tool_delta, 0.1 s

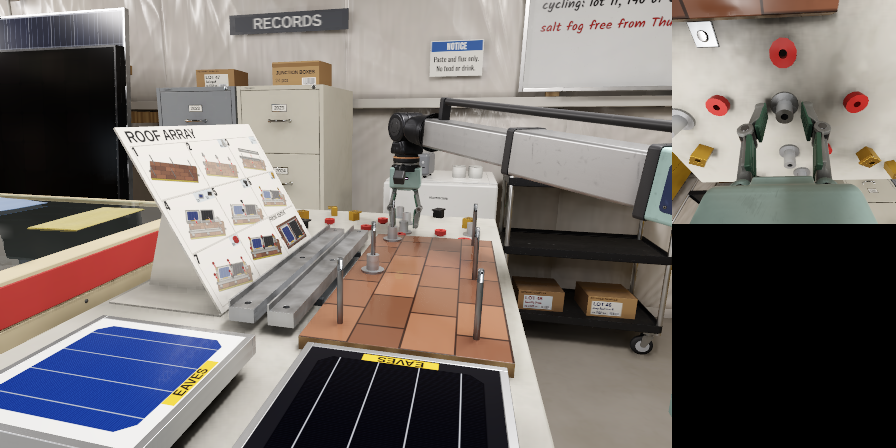R 168 248 1128, 0 100 0, -96 0 26, 44. Base. Camera 1157, 0 22 98, 100 0 0

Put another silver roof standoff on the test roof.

R500500504500500500500
